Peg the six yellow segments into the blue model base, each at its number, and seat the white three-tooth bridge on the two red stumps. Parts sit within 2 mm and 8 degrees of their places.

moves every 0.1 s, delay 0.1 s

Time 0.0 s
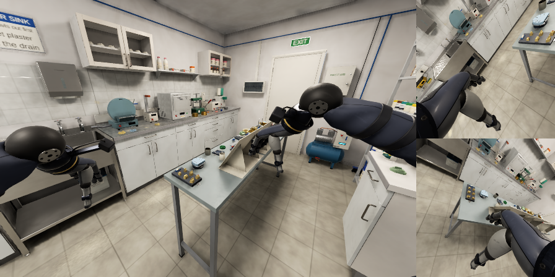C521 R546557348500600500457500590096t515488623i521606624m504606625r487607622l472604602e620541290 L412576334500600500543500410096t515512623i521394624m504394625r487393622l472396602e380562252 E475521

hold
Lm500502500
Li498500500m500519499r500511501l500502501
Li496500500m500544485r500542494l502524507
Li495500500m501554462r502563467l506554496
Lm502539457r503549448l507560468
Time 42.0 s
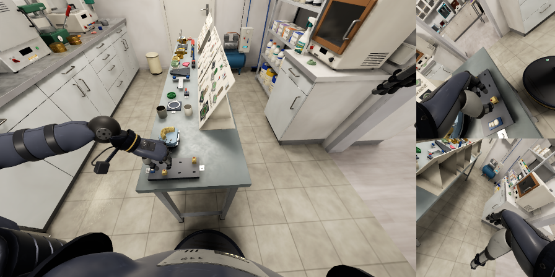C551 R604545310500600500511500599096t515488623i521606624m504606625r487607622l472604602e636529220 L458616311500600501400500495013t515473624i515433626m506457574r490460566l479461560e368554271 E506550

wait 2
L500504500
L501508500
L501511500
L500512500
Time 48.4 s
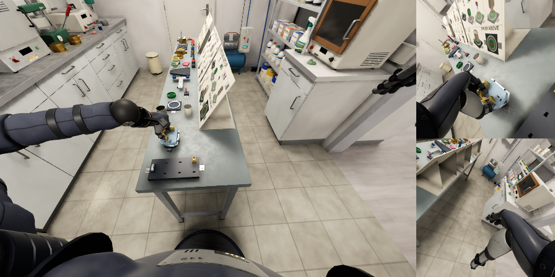C551 R604545310500600500511500599096t515488623i521606624m504606625r487607622l472604602e636529220 L456610348500600500469500405013t515473624i516434626m506456565r490458558l478459553e377553287 E506550

L529488478500533500500m500502504l500500503
L538495471500543500500m500501504r500500504l500500503
L542503469500547500500r500500502
L542511470500546500500r500500503l501501503
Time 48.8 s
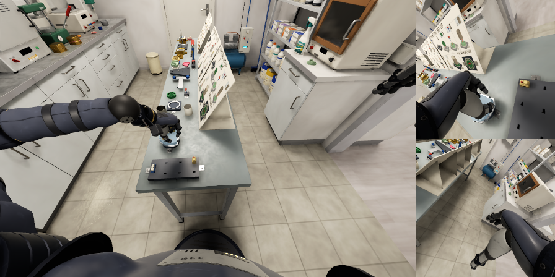C551 R604545310500600500511500599096t515488623i521606624m504606625r487607622l472604602e636529220 L469606338500600500427500431012t515473624i515433626m507458572r490459564l478460557e377550288 E506550

L538517473500542499500m500499502
L531519477499535499500e518505522
L523516483499526499500e518505519
L515511488500517500500
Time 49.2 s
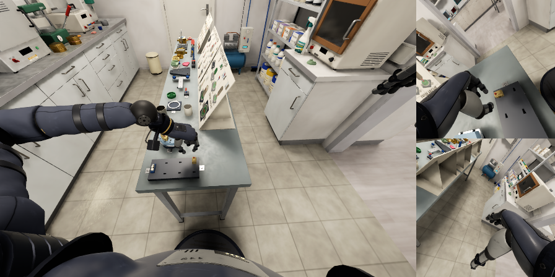C551 R604545310500600500511500599096t515488623i521606624m504606625r487607622l472604602e636529220 L483613327500600500402500482013t515473624i515433626m507457574r490460566l479461559e385552297 E506550

L509507493500510500500
L504503497
hold
hold
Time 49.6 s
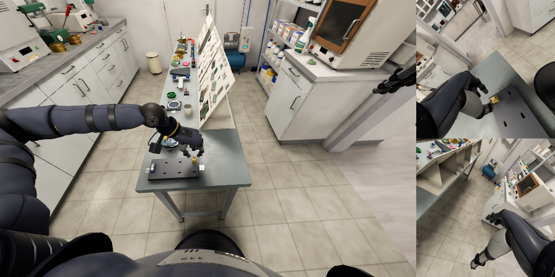C551 R604545310500600500511500599096t515488623i521606624m504606625r487607622l472604602e636529220 L487615324500600500400500494013t515473624i515433626m507457574r490460566l479461559e389554301 E506550

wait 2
L500504500
L500507500
L500511500
L500513500
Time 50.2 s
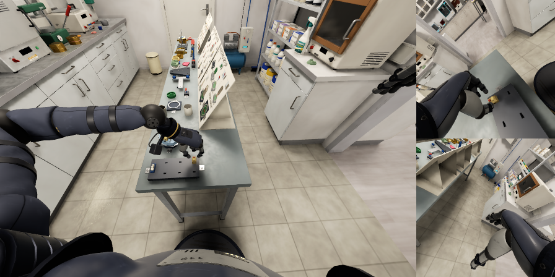C551 R604545310500600500511500599096t515488623i521606624m504606625r487607622l472604602e636529220 L487617324500600500400500494013t515473624i515433626m507457574r490460566l479461559e389555301 E506550

L500513499
L500511499t500497500i501506499
L500508500t500496500
L500505500i500506500
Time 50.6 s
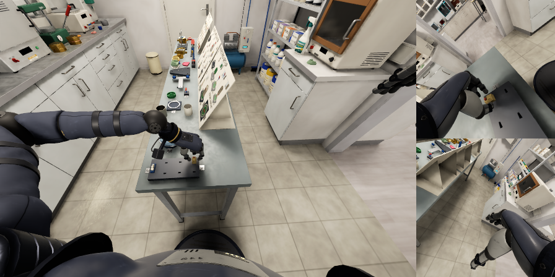C551 R604545310500600500511500599096t515488623i521606624m504606625r487607622l472604602e636529220 L487622324500600500400500494011t515472624i515435626m507457574r490460566l479461559e389557301 E506550

Lt500496500
L500501500t500499500i499500500
Lt500496499i501504498m500500499r500500499l500500499
Lt501491497i502509496m500500497r500500497l500500497
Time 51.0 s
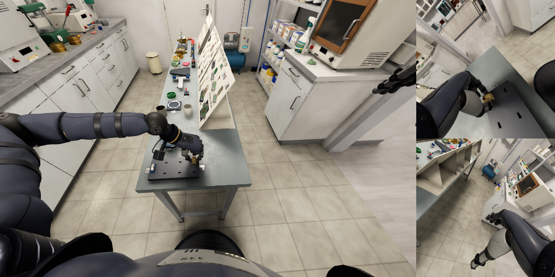C551 R604545310500600500511500599096t515488623i521606624m504606625r487607622l472604602e636529220 L487623324500600500400500494007t515469624i515439626m507457574r490460566l479461559e389558301 E506550

Lt501490497i502510497l501500497
L500498500t500490497m500500497r500500497
L499492500m500500497r500500497l501499498
L499485500i501510497m500500497l500500498
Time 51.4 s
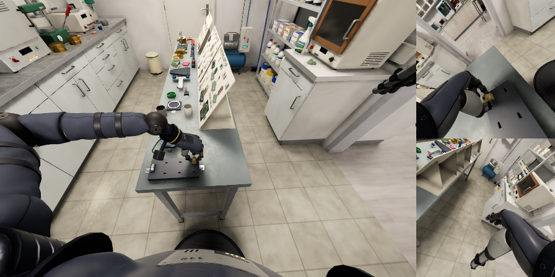C551 R604545310500600500511500599096t515488623i521606624m504606625r487607622l472604602e636529220 L487623324500600500400500494005t515468624i516440625m507457570r490460563l479460556e389558301 E506550

L500479500m500500497r500500497l500500498
L499474501500498500500t501491498m500500497r500500497l500500498
L493472506500489500500
L486474511500479500500m500500497r500499497l500499498e487485487
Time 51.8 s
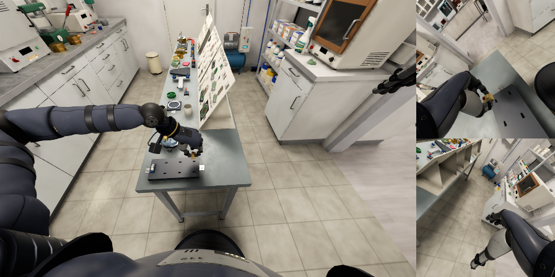C551 R604545310500600500511500599096t515488623i521606624m504606625r487607622l472604602e636529220 L486613325500600500400500491005t515468624i516440625m507457567r491460559l479460553e388554300 E506550

L478480517500467500500e485486483
L473486523500458500500e484490482
L470493525500453500500t502490497m500499498r499499499l500499499
L470497526500452500500
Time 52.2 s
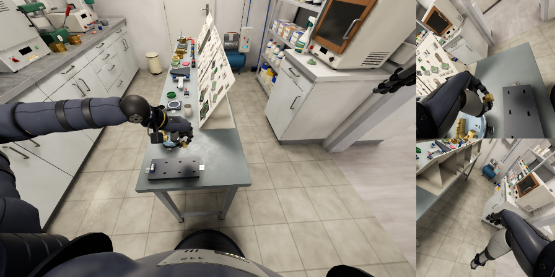C551 R604544310500600500511500599096t515488623i521606624m504606625r487607622l472604602e636529220 L477605333500600500418500443005t515468624i516440625m507456564r491459557l478459552e382549294 E506550

L472500525500454500500
L475502523500459500500t501490497r500499499
L479505518500466501500
L484508514500473501500e507501509
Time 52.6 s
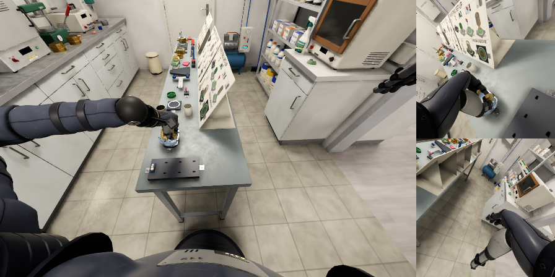C551 R604544310500600500511500599096t515488623i521606624m504606625r487607622l472604602e636529220 L465605343501600500469500405005t516468624i516440625m507455563r490458556l478458551e380550292 E506550

L489508510500481501500
L493506507500488501500
L496504503500494501500
hold
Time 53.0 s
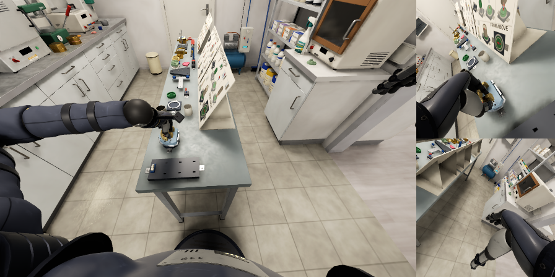C551 R604545310500600500511500599096t515488623i521606624m504606625r487607622l472604602e636529220 L461609347500600500494500400005t516468624i516440625m507455563r490457556l478458551e383551295 E506550

L499501500500499500500
hold
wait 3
L500501500
L500502500
